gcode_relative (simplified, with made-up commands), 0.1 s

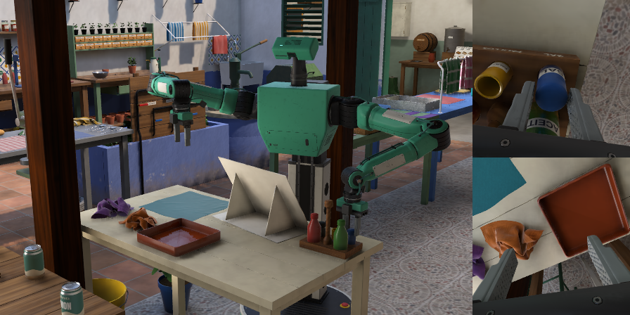R 544 -315 377, -1 0 -100, 56 83 0, 79. L 471 362 74, -1 0 -100, 32 95 0, 37. Base. Camera 2605 886 887, -88 -41 -24, -42 91 -1

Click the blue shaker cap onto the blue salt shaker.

T2 G91 G1 X0.0 Y0.0 Z0.0 A0.0 B0.0 C0.0 S49.6
